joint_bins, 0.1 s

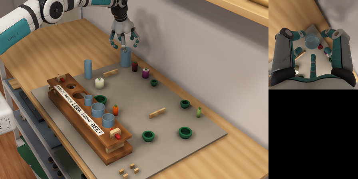R joints -20 69 38 0 57 111, 825 275 987, 26 9 -96, -1 -100 -10, 79, tips 0 -48 147, 46 -15 147, 28 38 147, -28 38 147, -46 -15 147. Torso joints 754. Base. Camera 3 -905 1729, 49 65 -58, 82 -58 4

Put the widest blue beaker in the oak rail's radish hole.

128 130 128 128 126 128 125 128 129 128 126 128 128 128 128 128 129 127 128 130 129 128 128 128 128 128
